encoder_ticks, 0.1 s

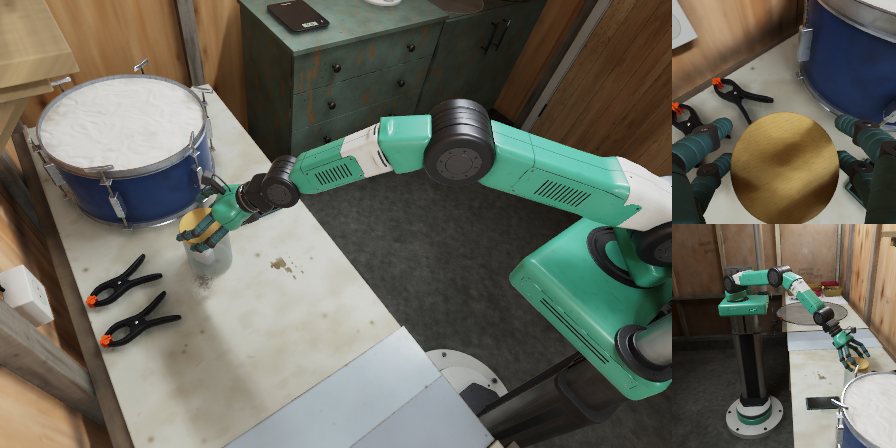R joints -47 73 54 7 5 82, 624 609 150, 50 55 -68, 74 -67 0, 91, tips 18 -53 146, 18 53 147, -18 55 146, -18 -55 147. Torso joints 855. Camera 72 731 842, 45 -43 -78, -57 -82 12
1513,2884,2664,2129,2103,2986,91,18,-53,146,18,53,147,-18,55,146,-18,-55,147,855

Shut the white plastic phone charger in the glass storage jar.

1513,2885,2663,2128,2104,2987,105,18,-64,146,18,63,146,-18,46,149,-18,-46,149,855
